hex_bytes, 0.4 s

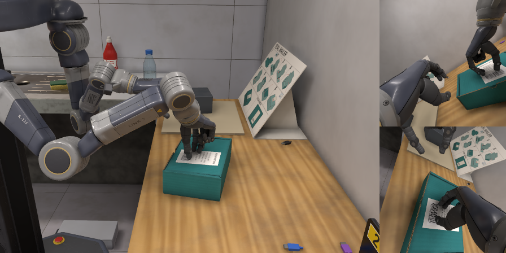R 15 452 860, 0 100 0, 47 0 88, 27, tips 15 26 124, 23 68 125, 6 67 125, -10 41 66, -21 39 59. L -45 383 997, 61 79 -8, -79 61 4, 36, tips 15 -21 124, 23 -72 125, 7 -72 125, -10 -40 66, -22 -39 60. Base. Camera 1335, 1 40 92, 100 -1 0

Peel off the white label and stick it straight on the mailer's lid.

8C573F7B5800800800B8F8008008008008008008008008008008008008008008008008008008008008009EF800800800800800800800800800800800800800800800800800800
